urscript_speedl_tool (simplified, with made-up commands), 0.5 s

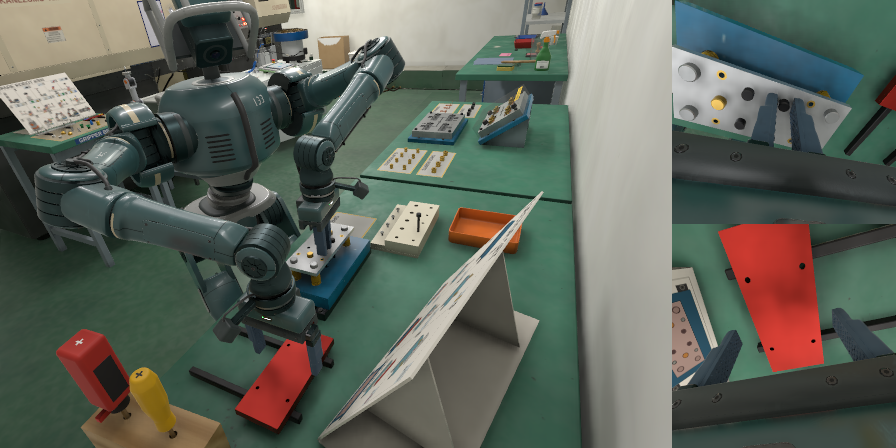R -124 500 422, 0 100 1, -90 0 44, 100. L -65 460 668, -1 100 -1, -33 -1 -94, 16. Base. Camera 565, -4 52 85, 100 9 0

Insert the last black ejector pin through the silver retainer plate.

right: speedl(in_tool([0.000, 0.000, 0.000, 0.00, 0.00, 0.00]), a=5)
right: rq_move(24)
left: speedl(in_tool([0.000, 0.000, -0.028, 0.00, 0.00, 0.00]), a=5)
left: rq_move(213)
set_base([0.000, 0.000, 0.000])
